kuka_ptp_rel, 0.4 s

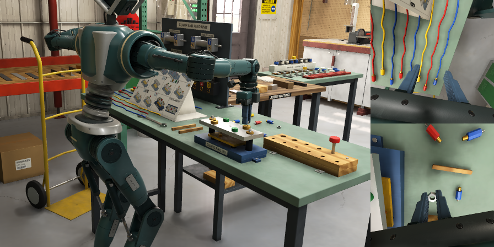R joints 69 89 -74 107 -93 85 -93, 365 -470 76, 0 -3 -100, 93 36 -1, 16. L joints 101 108 -81 139 -77 106 -58, 227 392 181, 0 0 -100, -100 0 0, 50. Torso joints 419. Base. Camera -752 -1573 506, 57 77 -28, 81 -59 3

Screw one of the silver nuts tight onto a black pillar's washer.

R: PTP_REL {A1 1.09, A2 6.82, A3 2.35, A4 9.22, A5 2.69, A6 2.43, A7 -13.28}
R: GRIP(0.0)
